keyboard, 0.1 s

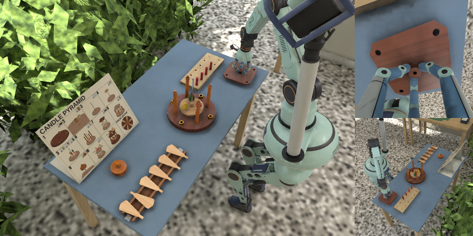R 379 1142 1349, 0 100 1, 98 0 22, 21, tips 0 -17 146, 18 10 146, -16 10 147. Base. Camera 1186, 1 76 65, 100 -1 0

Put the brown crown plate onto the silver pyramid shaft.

> r2 x15 thumb 0 2 -1 index -2 -1 -2 middle 1 -1 -2
